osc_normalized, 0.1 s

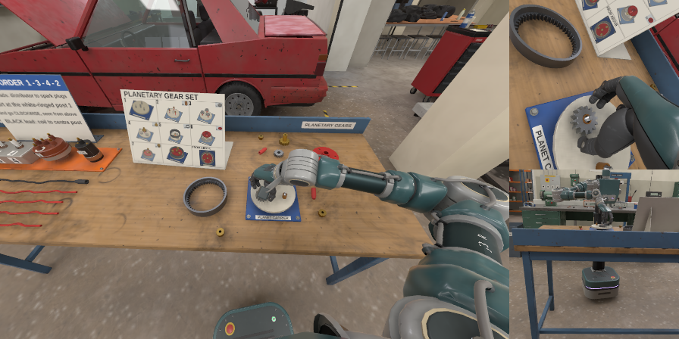R 455 -100 907, 0 0 -100, 86 50 0, 56, tips 15 11 124, 24 82 125, 6 82 125, -10 40 65, -21 39 58. Base. Head -9 48. Camera 131 -17 1391, 66 -11 -74, -16 -99 0

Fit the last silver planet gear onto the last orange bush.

[0.078, -0.043, 0.056, 0.001, 0.000, -0.014, -0.20, 0.000, 0.000, 0.000, 0.000, 0.000, 0.000, 0.000, 0.000, 0.000, 0.000, 0.000, 0.000, 0.000, 0.000, 0.000, 0.000, 0.000, 0.000, 0.000, 0.000]
